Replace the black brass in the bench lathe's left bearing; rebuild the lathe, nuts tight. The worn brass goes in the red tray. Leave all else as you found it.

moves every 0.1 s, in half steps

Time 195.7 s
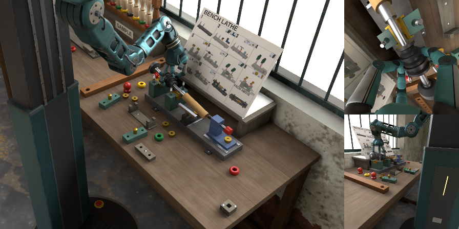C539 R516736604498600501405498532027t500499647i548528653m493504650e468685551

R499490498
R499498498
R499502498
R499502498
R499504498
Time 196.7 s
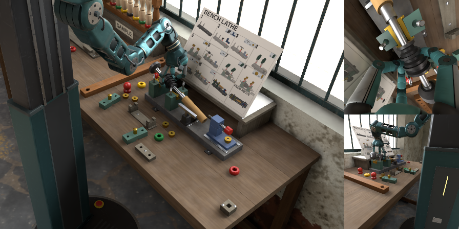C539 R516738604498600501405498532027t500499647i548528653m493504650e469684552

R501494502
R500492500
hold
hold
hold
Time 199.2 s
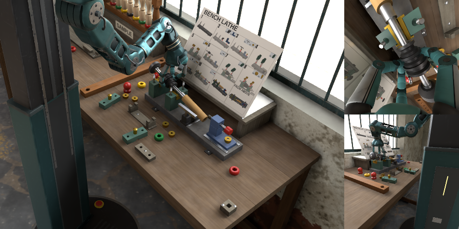C539 R516738604498600500405498532027t500499647i548528653m493504650e468684552

hold
hold
R498494501
R499490498
R499484498
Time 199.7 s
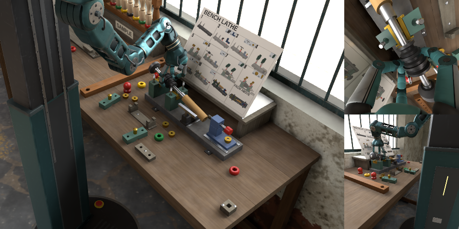C539 R516737604498600500405498532027t500499647i548528653m493504650e468685551

R501480498
R501480496
R501484496
R501490496
R501498498
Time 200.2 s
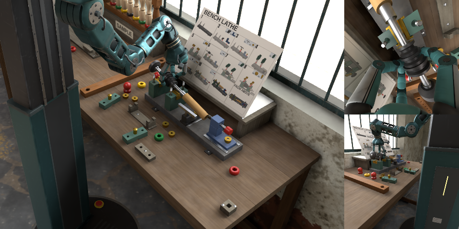C539 R516735604499600501405498531027t500499647i548528653m493504650e468685551

R499502498
R498504499
R498502499
R499504498
R499506498
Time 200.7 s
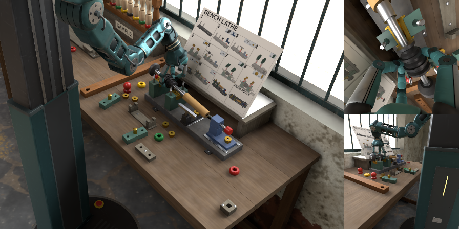C539 R516738604499600500405499531027t500499646i548528653m493504651e468685551

R499508496
R499508496
R499510496
R498510494
R500510494
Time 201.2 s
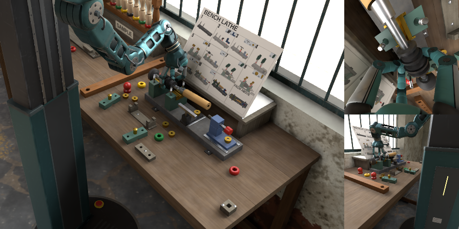C539 R516740604499600500405499531026t500500646i548528653m493504651e468684552

R498516494
R498518494
hold
hold
Rt500520485i452472481m536479463
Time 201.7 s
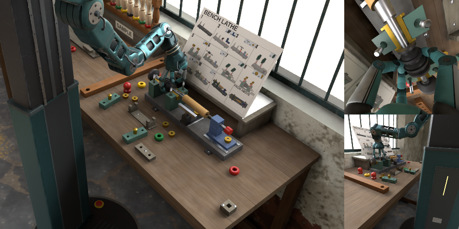C539 R516743604498600500405498532026t500499647i548528653m493504651e468685551

R500504500t500487506i501501501m503498497
Ri518511498m494504502
R499504498500500500500i522512497
R499504498i522513495m492505502
Ri502501500m494503502
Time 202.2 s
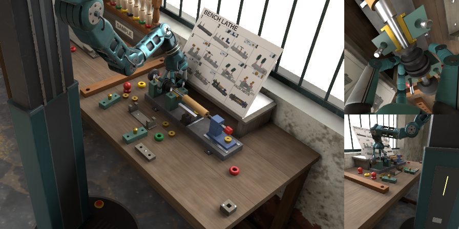C539 R516743604499600500405498532054t500487652i567539651m487507652e468685551

Rt500499500i491495502m498501501
Ri488493503
Ri491495501
Rm501500500
Rm501499500
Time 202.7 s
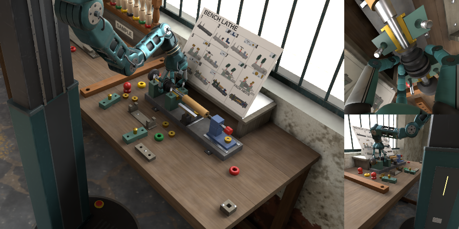C539 R516743604498600500405498532047t500486652i557533652m486508653e468685551

Rm501499499
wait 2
Rm499500500
hold
R502502501
Rm499501501
Rm498501501
Rm497502502
hold
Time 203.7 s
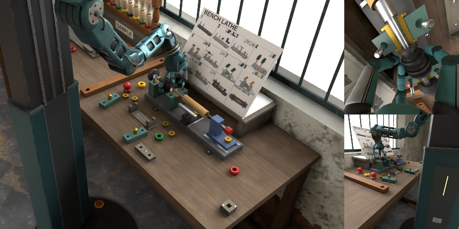C539 R516744604498600500405498532047t500486652i557533652m487508652e469685551

R500488500m497502502
R498470501
R496454499m500500499
R489440499500498500500m502499499
R468434497500496500500
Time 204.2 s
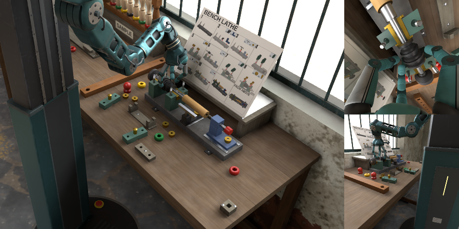C539 R516736604499600501405498532048t500486652i557533652m485509654e468685551

R438440495500494500500m501499499
R413458493500494500500
R400482493500494500500
R398508491498492501500
R402532490498492501500
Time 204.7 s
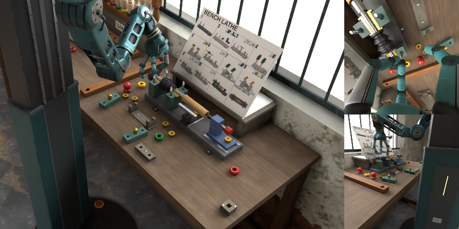C539 R493726602499600501403499525047t500486652i556533652m486508652e457690547

R406544491500492500500
R409548493500492500500
R409550493500492500500
R410556492498494501500
R415558493500494500500
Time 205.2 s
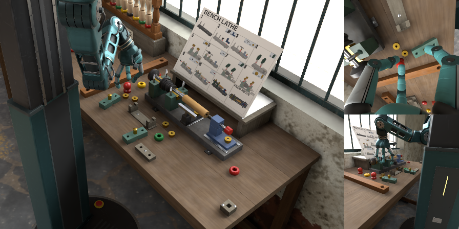C539 R468739600500600500402500519047t500486652i556533652m486508652e446695539

R424560495500494500500
R438552495501494502500
R453538497501496502500
R472522497
R489510499
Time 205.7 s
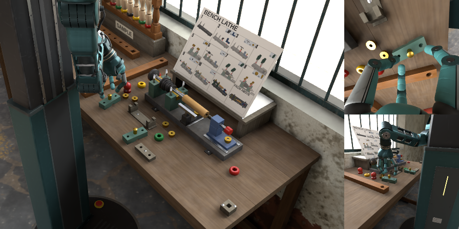C539 R452751599500600500401500515047t500486652i556533652m486508652e441696536

hold
hold
hold
Rt500481500i507504501m487507500
Ri512507499
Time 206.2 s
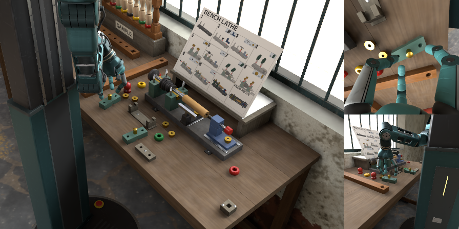C539 R452752599500600500401500515059t500477653i560535653m481511652e441697536

Rt500481500i512507498m487508500
Ri512507497m490506500
Ri510506498
Ri508505498
Ri508504498
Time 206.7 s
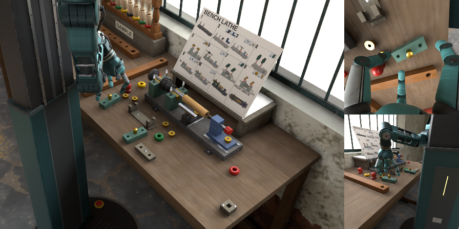C539 R452752599500600500401500515090t500464653i576544650m469518652e441697536

hold
hold
Ri501501499
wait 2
R502512501
R504524501
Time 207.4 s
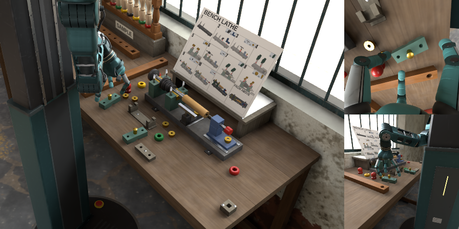C539 R453753599500600500401500515094t500464653i581547648m468518652e441696536

R504536501
R502540499
R500534500
R500526500
R500514500
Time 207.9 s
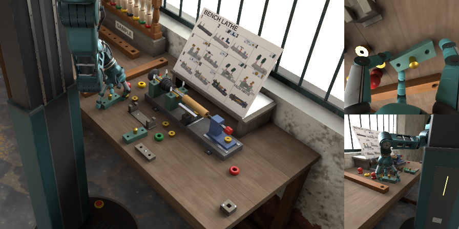C539 R453762599500600500401500515094t500464653i581547648m468518652e441696536

hold
hold
Rt500503500i489494505m502499500
Rt500506500i487493505m504498500
hold
Rt500506500i493496501m504498500
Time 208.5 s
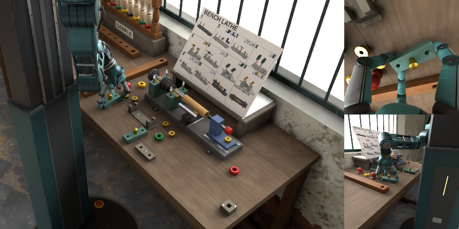C539 R453762599500600500401500515080t500469653i570541652m472516652e441696536

Rt500506500i499500501m504498500
Rt500506500m504498500
Rt500501499m504498500
Rt500504498i493496501m505497498
Rt500512495i482490503m513492494
Rt500519492i473484503m521488489
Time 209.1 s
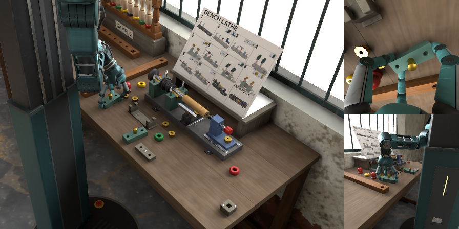C539 R453762599500600500401500515071t500473652i566538653m475514652e441696536

R500496500t500520492i473485503m522487489
R500480500m522487489
R502462501t500518492i476486503m522487489
R516444504498502501500
R531430508498504501500m522486489
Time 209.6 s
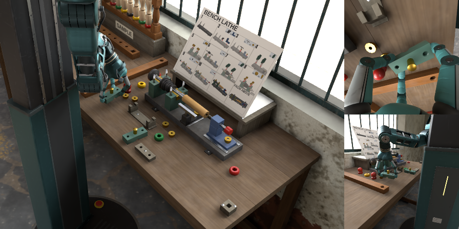C539 R455753600500600500401500516069t500475652i565537654m475514652e442696536

R547422514500504500500
R561422516500506500500m522486489
R571430517500506500500m521486489
R578438519500506500500m521486489
R581446521499508498500m521486489
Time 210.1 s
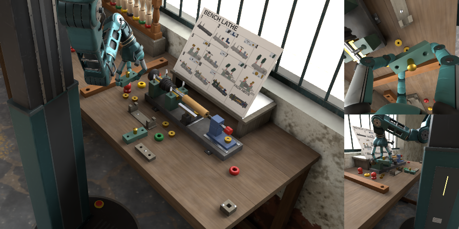C539 R471736604500600500402500520069t500475652i565537654m475514652e448693543

R583450522499508498500m521485489
R588456523500508500500m521485489
R590460524500508500500m521485489
R588476523500508500500i477487503m521485489
R581490521500508500500m521485489
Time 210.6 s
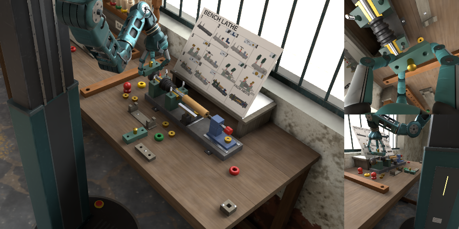C539 R495725610500600500404500528069t500475652i565537654m475514652e459685554

R561498516499506498500m521485489
R538500510501504498500m520484489
R518500505t499517493m520484489
R507498502m520484489
R502498499m520484489
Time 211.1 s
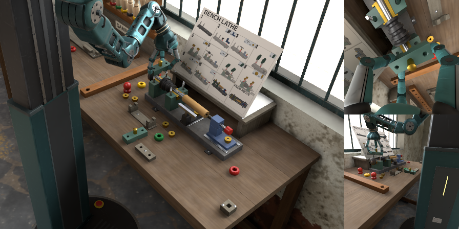C539 R505725612500600500405500531069t500474652i565537654m475514652e464681558

Rt499517493m520484489
Rt499517493m520484489
Rt499517493i477487503m520483489
R500498500t499517493i477488503m520483489
Rt499517493i478488503m520483489
Rt499517493m520483489
Rt499517493m520483489
Rt499517493i478488503m520483489
Rt499517493i479488503m520483489
R500500500t499517493m520482489
R502504499498502501500t499517493i479489503m520482489
R502506499498504501500t499517493i479489503m520482489
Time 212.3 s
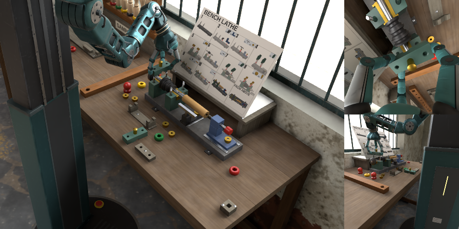C539 R505726612500600500405500531069t500474652i565537654m475514652e464681558

R504508499498506501500t499517493i480489503m520482489
R501510498t499517493m520482489
R499510498t499517493i480489503m520482489
R500510500t499517493i480489503m520482489
R500510500t499517493i481490503m520482489
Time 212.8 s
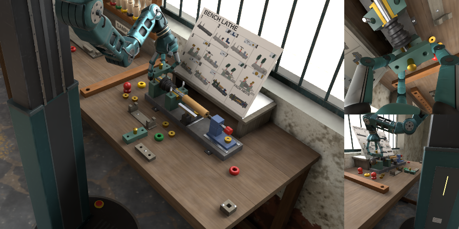C539 R506729612500600499406500534069t500474652i565537654m475514652e465681558

R500508500t499517493m520482489
R500510500t499517493m520481489
R500510500t499517493i481490503m520481489
R499510498t499517493i482490503m520481489
R499510498t499517493m520481488
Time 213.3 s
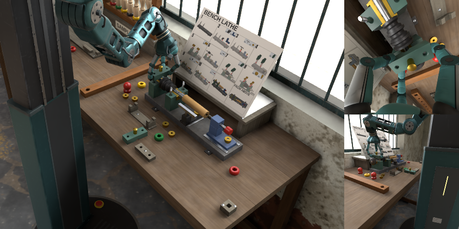C539 R506732612500600499406500534069t500474652i565537654m476514652e465681558

R500510500t499517493i482490503m520481488
R500510500t499517493i482491502m520481488
R500508500t499517493i482491502m520481488
R500508500t499517493i483491503m520481488
R499510498t499518493m520481488
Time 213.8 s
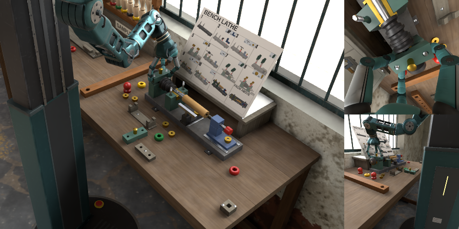C539 R506735612500600499406500534069t500474652i565537653m476514652e465681558

R499510498t499518493i483491503m520481488
R499510498t499518493i483491503m520480488
R500508500t499518493i483491503m520480488
Rt499518493i484491503m519480488
Rt499516493m518481488
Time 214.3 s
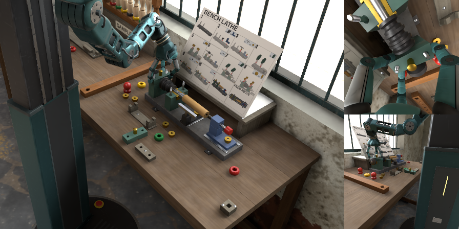C539 R506737612500600499406501534069t500474652i565538653m476514652e464681558

Rt499517493i484492503m519480489
Rt499517493i484492502m518481489
Rt500490500i504502500m494503500
Rt500491499i509505497
Ri512507496m495503499
R500502500t500491499i511506495m493504499
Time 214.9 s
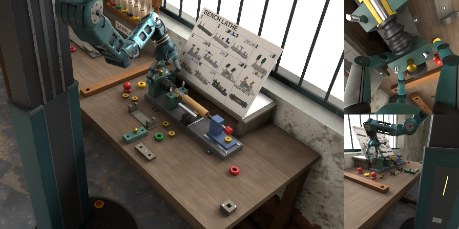C539 R506738612500600499406500534086t500466651i574543651m471517651e464681558

Rt500496501m496502501
Rt500498501i504502498m498501501
Rt500501501
Ri502501500
R500500500i502501500m500500501
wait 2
R500480500
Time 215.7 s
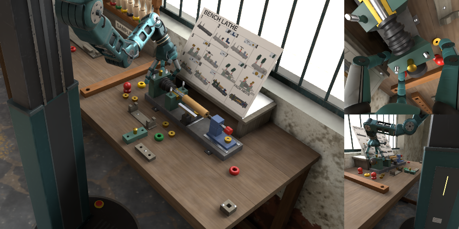C539 R506738612500600499406500534096t500463652i581547648m468519653e464681558

R499458498
R499440496
R496436487502500499500
R485456454509500495500
R475482420514502492500
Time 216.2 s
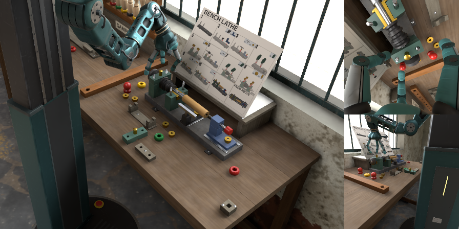C539 R504725608502600502406501534096t500463652i581547648m468519653e463685554

R470504400514502490500
R469522397510502493500
R470542400505500496500
R474554408501502498500
R475560411
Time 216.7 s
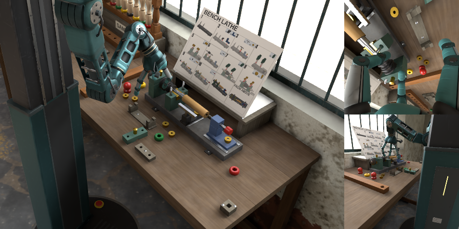C539 R497730584508599511406503535096t500463652i581547648m468519653e452699526

R474560414
R473558412498500501500
R472554410495502504500
R472548408490502507500
R476542413486502510500
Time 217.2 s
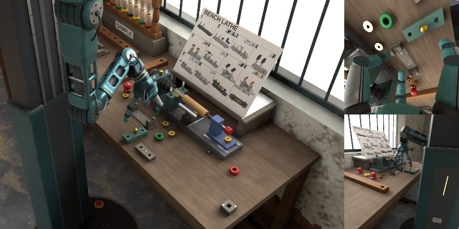C539 R489747558506600507407503537096t500463652i581547648m468519653e442702502

R481530435488500510500
R488518458491500507500
R493510475495500504500
R496506487497500503500
R498502494
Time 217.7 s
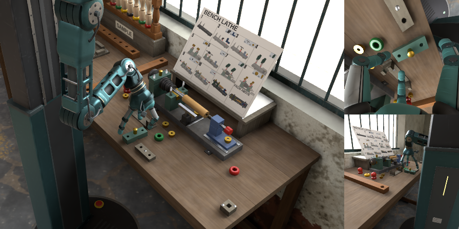C539 R486752546500600500407500537096t500463652i581547648m468519653e438701495

hold
hold
hold
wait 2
R500512500500502500500
R502526499
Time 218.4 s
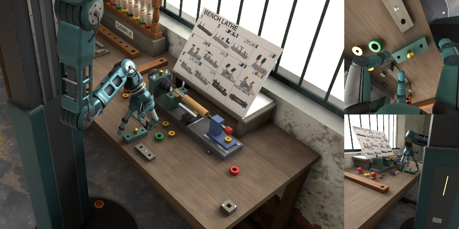C539 R485754546500600500407500537096t500463652i581547648m468519653e438701495

R502536499
R502540499
R500534500
R500524500
R500514500
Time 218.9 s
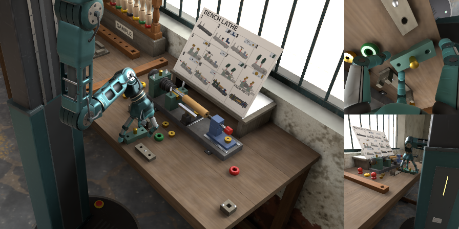C539 R486762546500600500407500537096t500463652i581547648m468519653e438701495

R500504500499500498500
hold
hold
Rt500502500i490494504m503498500
Rt500508500i485491504m508496500
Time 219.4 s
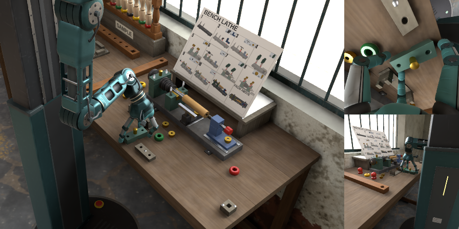C539 R486762546500600500407500537090t500464652i576544650m469518653e438701495

Rt500511500i483490503m511494499
Rt500512500i487493501m511494500
R500500500t500512500i502501501m511494500
Rt500503498i494497502m505497497
Rt500509495i482490504m514492492
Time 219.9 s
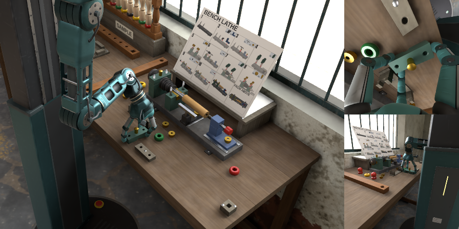C539 R486762546500600500407500537072t500472653i566538653m476514654e438701495

Rt500516491i471483502m522487486
R500496500t500519492i473484502m523487487
R500478500m522487488
R501456502i475486502
R500430508
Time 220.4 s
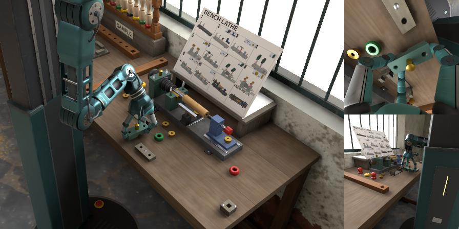C539 R486756546500600500407500537068t500473652i563536653m477513652e438701495

R503410518500498500500m521487489
R524412539500496500500i476486502m521486489
R545424558m521486489
R557430569498498501500m521486489
R559432570498496501500m521486489
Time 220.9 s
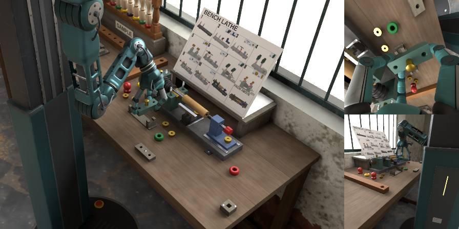C539 R495734560500600499406501535067t500473652i562536653m477513652e446702511

R559436570m521485489
R562446572500498500500i477486502m520485489
R567466577m520485488
R571486582502498499500m520485488
R571498582m520484489
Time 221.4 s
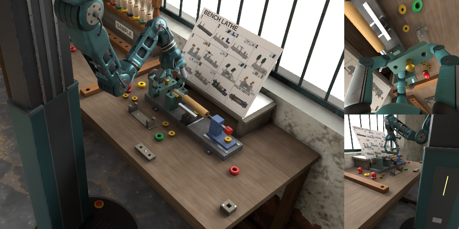C539 R514725580500600499406500533067t500473652i562536654m477513652e462695534

R565502575500498500500m520484489
R547502557m520484489
R529502536m519484489
R516500518m519483489
R507500509i478486502m519483489
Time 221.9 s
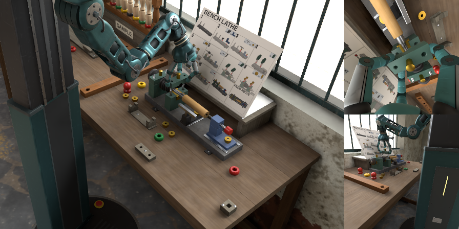C539 R524726592500600499405500532067t500473652i562536654m477513652e471687546

R503498503m519483489
Rm519483489
Rm519483489
Ri478487502m519482489
Ri479487502m519482489
Ri479487502m519482489
Rt499518492i479487501m519482488
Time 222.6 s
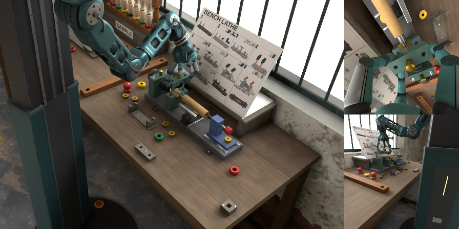C539 R524726592500600499405500532067t500473652i562536653m477513652e471687546

Rt499518492i480487501m519482488
Rt499518492i480487501m519482488
Ri480488502m519482489
Ri480488502m519481489
R498504499i481488502m519481489
R497508497500498500500i481488502m519481489
R497510497498498501500t499518492i481488502m519481488
R499508498t499518492i481488502m519481488
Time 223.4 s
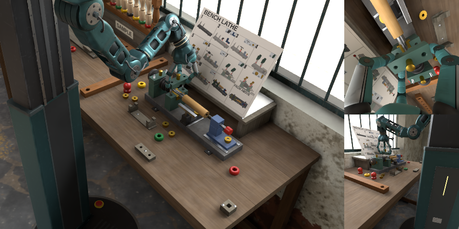C539 R523727591500600499405500532067t500473652i562536653m477513652e471687545

R500508500t499518492i482488502m519481488
R500510500t499518492i482489502m519480488
R499510498t499518492i482489502m519480488
R499510498t499518492i482489502m519480488
R500510500t499518492i483489502m519480488
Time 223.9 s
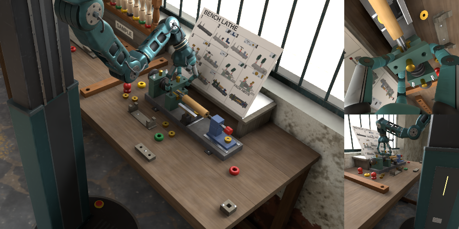C539 R523730591500600499405500531067t500473652i563536653m477513652e470688545

R498510501t499518492i483489502m519480488
R498508501t499518492i483489502m519480488
R500510500t499518492i484489502m519480488
R499510498t499518492i484490502m519480488
R499510498t499518493i484490502m519479488
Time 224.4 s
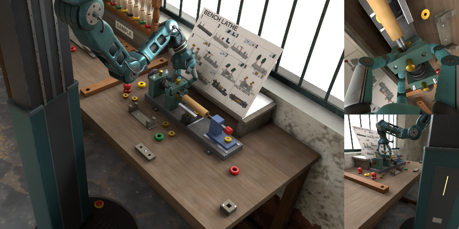C539 R523734592500600498405500532068t500473652i563536653m477513652e470688544

R500510500t499518493i484490502m519479488
R500510500t499518493i484490502m519479488
R500508500t499518492i485490502m519479488
R499508498t499519492i485490502m519479488
R499510498t499519492i485490502m519479488
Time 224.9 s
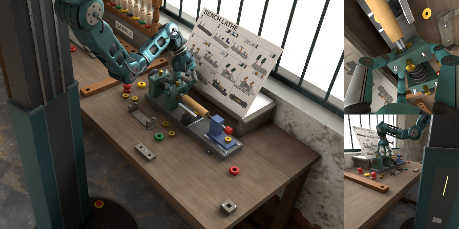C539 R523737591500600499405500532068t500473652i563536653m477513652e470689544

R500510500t499518493i485490502m519479488
Rt499518493i485490502m518479488
Rt499517493i485490502m517480489
Rt499518493i486490502m518479488
Rt499518493i486490502m518479488
Rt500490500i503502500m495502500
